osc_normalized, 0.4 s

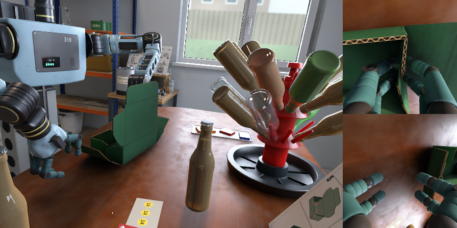R 424 -244 807, 0 49 -87, -6 87 49, 52, tips 19 -34 117, 19 34 117, -19 35 117, -19 -35 117. L 427 121 769, 10 0 -100, 10 100 1, 0, tips 20 8 130, 19 -5 130, -19 -7 130, -19 9 130. Base. Camera 907 -622 1136, -41 87 -29, 89 44 7

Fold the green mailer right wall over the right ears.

[0.004, 0.286, 0.155, -0.043, 0.006, 0.001, 0.06, 0.000, 0.000, 0.000, 0.000, 0.000, 0.000, 0.000, 0.000, 0.000, 0.000, 0.000, 0.000, 0.001, 0.002, -0.001, 0.000, 0.000, 0.000, 1.00, 0.000, 0.000, 0.000, 0.000, 0.000, 0.000, 0.000, 0.000, 0.000, 0.000, 0.000, 0.000, 0.000, 0.000, 0.000]
